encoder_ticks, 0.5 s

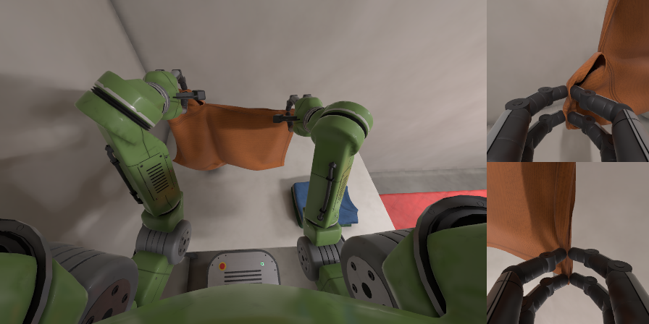R joints -5 -35 78 109 38 -120 43, 506 -179 405, 82 0 -57, 57 0 82, 1, tips 18 -8 144, 18 8 144, -18 9 145, -18 -7 144. L joints -13 -23 84 102 119 133 135, 510 147 487, 86 0 -50, -50 1 -86, 0, tips 19 8 144, 18 -7 144, -18 -9 145, -18 7 144. Torso joints 727. Base. Head -3 58. Camera 101 -4 779, 53 -3 -85, -5 -100 0
1996,1654,2931,3291,2475,680,2537,1,18,-8,144,18,8,144,-18,9,145,-18,-7,144,1895,1791,3009,3214,3405,3558,3580,0,19,8,144,18,-7,144,-18,-9,145,-18,7,144,727,0,0,2048,2014,2707

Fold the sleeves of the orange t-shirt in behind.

1992,1677,2919,3345,2442,726,2509,0,18,10,134,18,-18,129,-18,-19,128,-18,19,128,1884,1827,3005,3243,3423,3504,3606,0,19,-11,134,18,20,128,-18,20,127,-18,-20,128,722,0,0,2048,2015,2707
